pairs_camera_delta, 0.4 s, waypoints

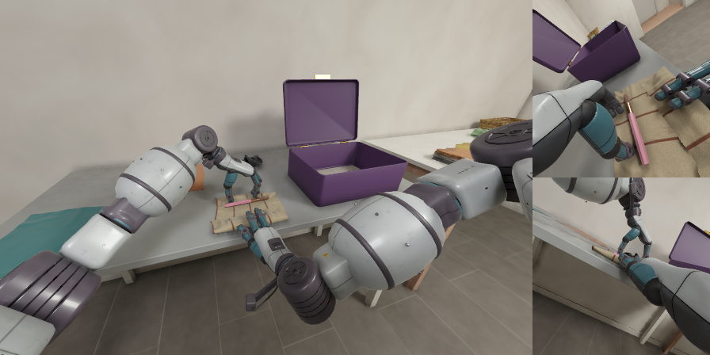R -21 231 582, -22 56 80, -22 -83 51, 35, tips 73 128 92, 37 178 118, 6 190 125. L -85 66 719, 2 88 48, -91 21 -36, 71, tips 21 -11 154, 29 -101 154, 6 -103 155. Base. Head -16 28. Camera 1215, 0 -89 -47

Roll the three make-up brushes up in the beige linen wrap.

R: position x=+3 y=+5 z=-8 rotation rx=-0.4 ry=+0.1 rz=-0.2 grip=-2 thumb thumb_x=+0 thumb_y=+0 thumb_z=+0 index index_x=+0 index_y=-4 index_z=+4 middle middle_x=+0 middle_y=+0 middle_z=+0 | L: position x=+0 y=+2 z=+2 rotation rx=+0.3 ry=+0.3 rz=-0.5 grip=-3 thumb thumb_x=+0 thumb_y=-2 thumb_z=+0 index index_x=+0 index_y=+0 index_z=+0 middle middle_x=+0 middle_y=+1 middle_z=+0 | base forward=+0 left=+0 turn_left=+0.0
